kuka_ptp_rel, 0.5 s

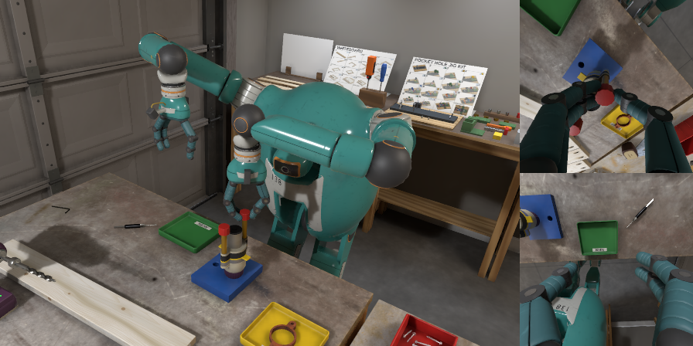R joints 123 80 -86 114 119 -93 151, 384 -222 271, 0 0 -100, -1 -100 0, 79, tips 0 -49 145, 12 48 146, -12 48 147. L joints 103 42 -67 102 -80 97 -150, 414 30 184, 0 0 -100, -60 80 0, 15, tips 0 16 145, 12 -15 147, -12 -15 146. Torso joints 472. Base. Camera 1101 511 721, -75 -48 -45, -56 83 4

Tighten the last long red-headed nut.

R: PTP_REL {A1 0.02, A2 -0.04, A3 0.00, A4 0.04, A5 0.01, A6 0.01, A7 0.07}
R: GRIP(79.9)
L: PTP_REL {A1 0.01, A2 0.11, A3 -0.10, A4 -0.29, A5 0.48, A6 -0.14, A7 7.47}
L: GRIP(21.9)
L: SET_thumb({thumb_x 0.0, thumb_y 21.1, thumb_z 7.5})
L: SET_index({index_x 0.0, index_y -20.1, index_z 6.2})
L: SET_middle({middle_x 0.0, middle_y -15.8, middle_z 4.9})
